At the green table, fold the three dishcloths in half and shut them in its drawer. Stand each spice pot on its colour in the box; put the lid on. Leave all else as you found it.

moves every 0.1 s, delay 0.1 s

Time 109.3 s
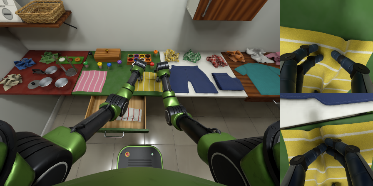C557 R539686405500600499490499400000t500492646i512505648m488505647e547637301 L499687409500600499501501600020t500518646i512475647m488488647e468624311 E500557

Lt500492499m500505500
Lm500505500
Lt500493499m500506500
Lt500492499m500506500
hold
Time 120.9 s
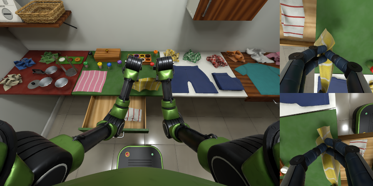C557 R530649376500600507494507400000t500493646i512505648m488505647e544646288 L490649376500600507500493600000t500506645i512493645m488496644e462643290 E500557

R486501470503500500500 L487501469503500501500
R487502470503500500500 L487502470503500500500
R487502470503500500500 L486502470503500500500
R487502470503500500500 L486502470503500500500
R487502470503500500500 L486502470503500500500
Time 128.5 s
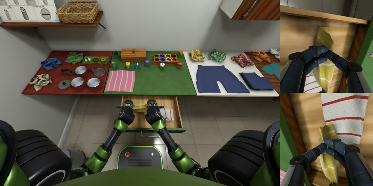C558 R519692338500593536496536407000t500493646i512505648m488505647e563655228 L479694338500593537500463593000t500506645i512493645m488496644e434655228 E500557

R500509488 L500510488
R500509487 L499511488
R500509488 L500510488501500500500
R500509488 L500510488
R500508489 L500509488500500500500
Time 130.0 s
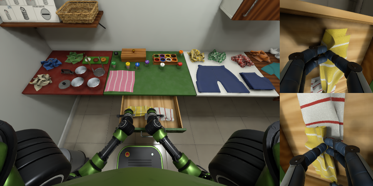C558 R519702326500593536496536407000t500493646i512505648m488505647e571652221 L479705326500593536500464593000t500506645i512493645m488496644e426652222 E500557

R500508490 L499508490
R500507491499500500500 L500508491499500500500
R500506492 L500507492
R500504493 L500505493
hold
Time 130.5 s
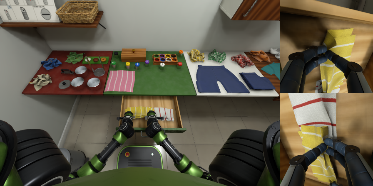C558 R519705322500594535496535406000t500493646i512505648m488505647e573652220 L479708322500594535500465594000t500506645i512493645m488496644e424652221 E500557

hold
hold
hold
R500500499499500500500 L500500499499500500500
R500501498498500500500 L500501498498500500500
R500501496497500500500 L500501496497500500500
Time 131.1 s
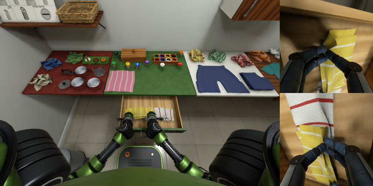C558 R519706321500594534496534406000t500493646i512505648m488505647e574651220 L479709321500594534500466594000t500506645i512493645m488496644e423651221 E500557

R500501495497500500500 L500501495497500500500
R500501494496500500500 L500501494496500500500
R500502494496500500500 L500502494496500500500
R500502494496500500500 L500502494496500500500
hold
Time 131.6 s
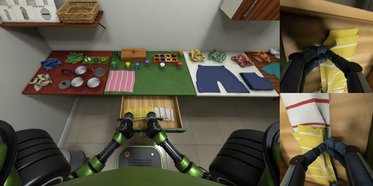C558 R519707319500595530496530405000t500493646i512505648m488505647e574651220 L479709319500595530500470595000t500506645i512493645m488496644e424651221 E500557

R500500497
R500500498499500500500 L500500498499500500500
hold
hold
hold
R500499500i500491496 L500499500t500508500i500495502m500492503
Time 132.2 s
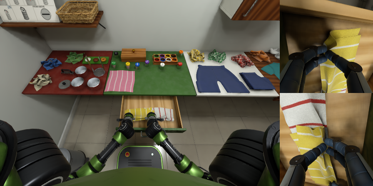C558 R519707318500596528496528404000t500493646i512505648m488505647e573651220 L479710318500596528500472596000t500506645i512493645m488496644e424651221 E500557

R500498500499500500500t500503497i500498497m500499498 L500498500499500500500t500519500i500485502m500481504
R500497500t500492500i500509499m500509500 Lt500523499i500480502m500478503
R500497500498500500500t500485500i500517499m500516500 L500497500498500500500t500513500i500487501m500487501
R500497500498500500500t500484501i500517501m500516501 L500497500498500500500t500503500i500496500m500496500
R500497500498500500500t500490500i500511500 L500497500498500500500
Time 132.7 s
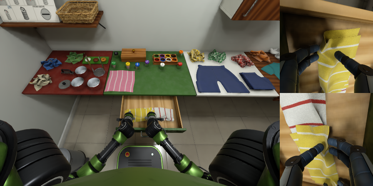C558 R519707318500597526496526404015t500483645i512515646m488515647e573652220 L479709318500597526500474597033t500526645i512476647m488476647e424652221 E500557

R500497500498500500500i500505500m500505500 L500497500498500500500
R500497500498500500500 L500497500498500500500t500499500
R500497500498500500500 L500497500498500500500
hold
hold
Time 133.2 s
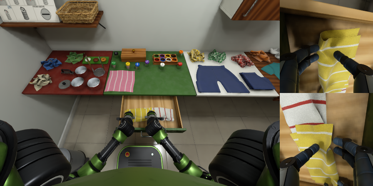C558 R519705318500597523496523403029t500476645i512522647m488522647e572652220 L479708318500597524500476597030t500524645i512477647m488477647e425652221 E500557

L500499499499500500500
hold
hold
hold
R500498499499500500500 L500498499
R500496499 L500496499
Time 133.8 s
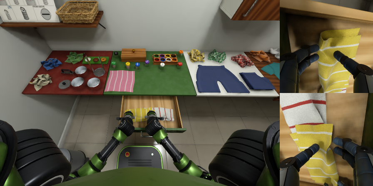C558 R519705318500597523496523403029t500476645i512522647m488522647e572652221 L479708318500597522500478597030t500524645i512477647m488477647e425652221 E500557

R500494498498499500500 L500493498499500500500
R500492498498499500500 L500491498498500500500
R500490498498499500500 L500488498497500500500
R500487499497499500500 L500485500497500500500
R500485502497499500500 L500482502497500500500
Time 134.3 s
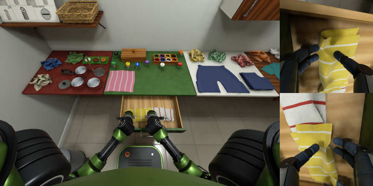C558 R519703318500598521497521402029t500476645i512522647m488522647e571652221 L479706318500598521500479598030t500524645i512477647m488477647e426652221 E500557

R500483504496499500500 L500479504497500500500
R500480507496500500500 L500475506496500500500
R500478509496500500500 L500473509496500500500
R500474512496500500500 L500470512496500500500
R500472515496500500500 L500469515496500500500
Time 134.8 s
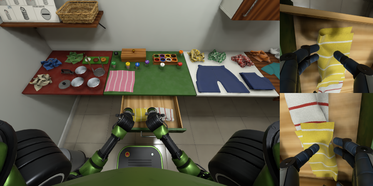C558 R519697319500599516498516401029t500476645i512522647m488522647e568653223 L479697319500599516500484599030t500524645i512477647m488477647e429653224 E500557

R500468519496500500500 L501466519496500500500
R500466522496500500500 L500465523496500500500
R500465525496500499500 L500464525496500500500
R500465525496500499500 L500464525496500500500
R500469522 L500469522496500500500
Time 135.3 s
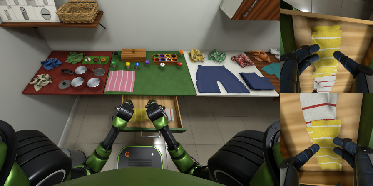C558 R519685327500599511498511401029t500476645i512522647m488522647e561656232 L479685327500599511500489599030t500524645i512477647m488477647e437656232 E500557

R500475517497500500500 L500475517
R500483510 L500484510
hold
hold
hold
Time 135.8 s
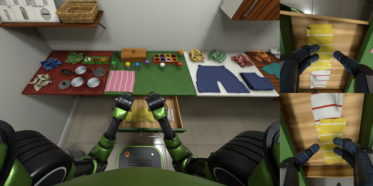C558 R519676333500600507498507400029t500476645i512522647m488522647e555656241 L479676333500600507500493600030t500524645i512477647m488477647e442656241 E500557

hold
hold
R497504501501500500500t500495500i500505500m500505500 L495496502500499500500t500508500i500492500m500492500
R493510503 L490493504500498500500t500517500i500483500m500483500
R487518506502499500500 L482487508500495500500t500517500i500483500m500483500
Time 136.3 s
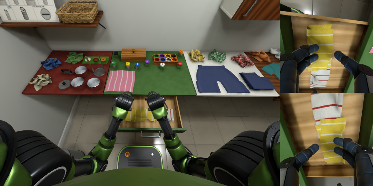C558 R519676333500600507498507400034t500474645i512525647m488525647e555656242 L479675334500600507500493600037t500528645i512473647m488473647e443656242 E500557

R482523509503499500500i500502500m500502500 L476484511500494500500t500511500
R479527511503499500500 L472481513500492500500
R478529511503499500500 L471480514500492500500
R478529511503499500500 L472481515500493500500
R480529510503499500500 L475482517500493499500
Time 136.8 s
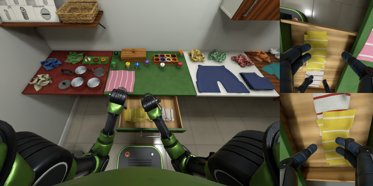C558 R512686337500599510499510401039t500471645i512527647m488527647e554656243 L469669338500600507491493599065t500542645i512459647m488459647e444656246 E500557

R483529509503499500500 L479484519500494500500
R485528509503500500500 L482486521500495500500
R486528509 L485488522500495500500
R488527509502500500500 L487489522500496500500
R489526507502500501500 L489490521501496500500
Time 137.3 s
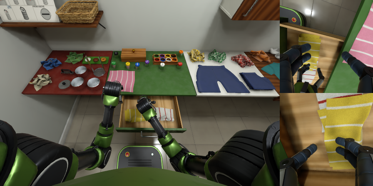C558 R505697341501599513499513401039t500471645i512527647m488527647e553656245 L462663346500600507483494598066t500542645i512459647m488459647e446656254 E500557

R490524506 L490491520501497500500
R492520504502500500500 L493493517
R495517503 L495495513500498500500
R497513502 L497497510
R499511501 L499498507
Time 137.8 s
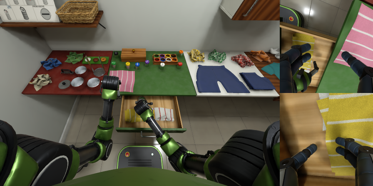C558 R502706344501599515499515401039t500471645i512527647m488527647e551656247 L459661353500600507480493598066t500542645i512459647m488459647e447655262 E500557

R499508500 L500499505
R500506499 L500499504
hold
R500501499
hold
